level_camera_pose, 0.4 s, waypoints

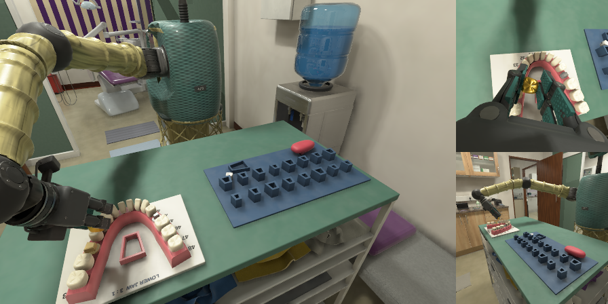R -281 352 317, 0 82 58, 100 0 1, 29. Base. Camera 478, -1 54 84, 100 2 0
R430588329500582558600500501029 B500500500

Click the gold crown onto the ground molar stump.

R424593324494582557599501511021
